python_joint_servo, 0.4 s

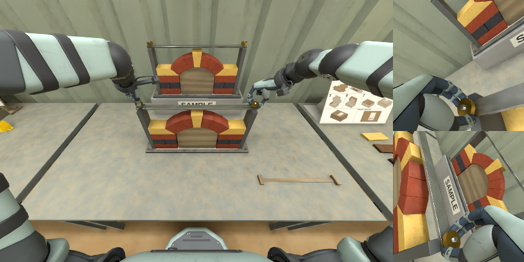R joints 156 29 16 90 12 -39 -50, 563 -236 289, 0 0 -100, 82 58 0, 23, tips 11 21 104, 20 56 105, 5 57 105, -9 35 48. L joints 156 9 22 95 45 -24 6, 564 228 289, -1 1 -100, -88 -47 0, 23, tips 14 -22 104, 20 -58 105, 5 -57 105, -8 -35 48. Torso joints 722. Base. Head 0 48. Camera 134 -3 603, 67 0 -74, 0 -100 0
right.servo_j([2.719, 0.498, 0.285, 1.575, 0.212, -0.673, -0.874])
right.gripper.move(0.023)
right.move_thumb(0.011, 0.021, 0.104)
right.move_index(0.020, 0.056, 0.105)
right.move_middle(0.005, 0.057, 0.105)
right.move_ring(-0.009, 0.035, 0.048)
left.servo_j([2.730, 0.163, 0.389, 1.652, 0.787, -0.427, 0.105])
left.gripper.move(0.023)
left.move_thumb(0.014, -0.022, 0.104)
left.move_index(0.020, -0.058, 0.105)
left.move_middle(0.005, -0.057, 0.105)
left.move_ring(-0.008, -0.035, 0.048)
torso.move(0.722)
base.move(0.000, 0.000, 0.000)
head.move(-0.001, 0.837)

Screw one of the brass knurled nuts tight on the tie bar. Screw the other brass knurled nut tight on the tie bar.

right.servo_j([2.772, 0.267, 0.351, 1.704, 0.630, -0.393, -0.113])
right.gripper.move(0.007)
right.move_thumb(0.016, 0.032, 0.102)
right.move_index(0.019, 0.050, 0.104)
right.move_middle(0.005, 0.051, 0.103)
right.move_ring(-0.009, 0.036, 0.047)
left.servo_j([2.763, 0.436, 0.306, 1.667, 0.345, -0.506, -0.631])
left.gripper.move(0.008)
left.move_thumb(0.012, -0.031, 0.102)
left.move_index(0.020, -0.051, 0.104)
left.move_middle(0.005, -0.052, 0.103)
